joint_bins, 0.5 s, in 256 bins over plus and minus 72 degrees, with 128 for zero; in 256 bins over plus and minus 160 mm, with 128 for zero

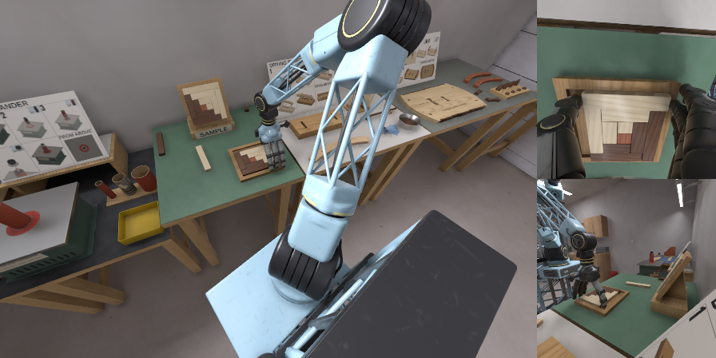R joints 66 36 45 116 -38 45 -161, 553 -291 40, -3 0 -100, -96 28 3, 147, tips 0 -86 176, 30 95 176, 0 84 179, -30 95 176. Torso joints 454. Base. Camera -1 156 748, 48 -38 -79, -62 -78 0

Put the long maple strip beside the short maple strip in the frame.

129 127 129 128 129 129 127 255 128 123 128 128 135 124 128 133 127 128 134 124 128 128 128 128
